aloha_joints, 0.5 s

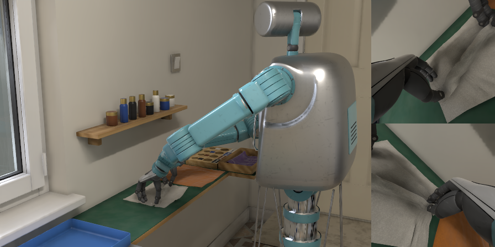R joints 44 5 -53 58 6 -56 50, 581 -67 15, -1 1 -100, 100 0 -1, 0, tips 14 44 122, 24 52 125, 3 52 124. L joints 59 24 -88 73 23 -52 73, 556 126 16, -1 0 -100, -100 0 1, 37, tips 15 -18 124, 21 -70 125, 4 -69 125. Torso joints 339. Base. Camera -347 1523 678, 46 -86 -21, -88 -47 -1
[1.026, 0.411, -1.530, 1.275, 0.396, -0.912, 1.278, 0.39, 0.015, -0.018, 0.124, 0.021, -0.070, 0.125, 0.004, -0.069, 0.125, 0.774, 0.086, -0.919, 1.017, 0.101, -0.971, 0.866, 0.00, 0.014, 0.044, 0.122, 0.024, 0.052, 0.125, 0.003, 0.052, 0.124, 0.339, 0.000, 0.000, 0.000]

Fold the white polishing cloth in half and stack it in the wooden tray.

[1.021, 0.409, -1.531, 1.268, 0.386, -0.906, 1.283, 0.31, 0.015, -0.018, 0.125, 0.021, -0.063, 0.125, 0.004, -0.061, 0.125, 0.774, 0.086, -0.919, 1.011, 0.102, -0.968, 0.866, 0.00, 0.018, 0.065, 0.112, 0.019, 0.036, 0.117, 0.004, 0.046, 0.121, 0.339, 0.000, 0.000, 0.000]
